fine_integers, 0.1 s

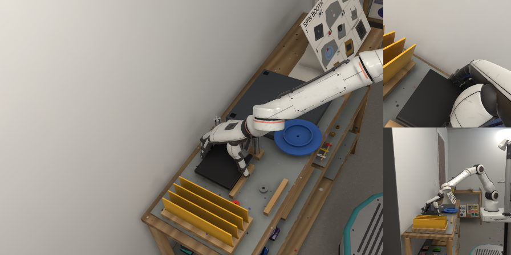R 673 387 52, 3 10 -99, 100 0 3, 136, tips 21 -13 176, 30 150 176, 7 149 178, -18 152 171, -39 142 149. Base. Camera 158 1031 1159, 47 -48 -74, -81 -57 -15
67257,38665,5191,-21827,-21790,-1415,13630,2146,-1273,17593,2977,15002,17633,677,14859,17755,-1774,15232,17103,-3933,14158,14884,0,0,0

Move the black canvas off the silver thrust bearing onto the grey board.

67074,38665,4954,-21801,-21731,-1319,13630,2246,-1373,17593,3077,15102,17533,677,15059,17755,-1774,15332,17003,-3933,14258,14784,-3,-8,0
